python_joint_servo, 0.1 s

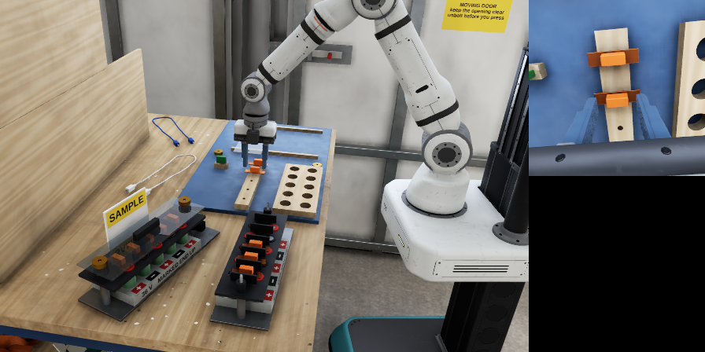R joints 19 27 110 0 43 -97, 528 -160 59, 0 0 -100, -98 20 0, 44. Torso joints 441. Camera 550 1066 667, -4 -88 -47, -100 3 2
arm.servo_j([0.328, 0.475, 1.925, -0.006, 0.744, -1.690])
arm.gripper.move(0.044)
torso.move(0.441)

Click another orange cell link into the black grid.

arm.servo_j([0.327, 0.497, 1.935, -0.006, 0.709, -1.696])
